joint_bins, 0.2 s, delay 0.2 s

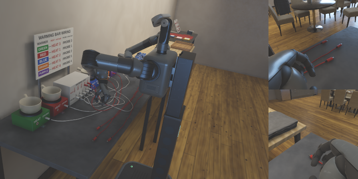R joints 86 100 -118 99 -105 86 11, 362 -565 88, 23 -43 -87, -95 -31 -10, 9, tips 17 28 107, 26 64 109, 6 44 75, -13 40 67. L joints 90 49 -107 105 -78 96 63, 367 179 97, 25 42 -87, 95 -30 12, 9, tips 17 -29 108, 26 -64 109, 6 -44 75, -13 -40 66. Torso joints 700. Base. Camera -207 1378 827, 25 -88 -41, -93 -33 13

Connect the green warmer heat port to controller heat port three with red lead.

121 128 127 122 141 127 145 24 128 128 128 128 128 128 128 128 128 128 128 128 120 146 123 134 128 118 141 23 128 128 128 128 128 128 128 128 128 128 128 128 128 128 128 128
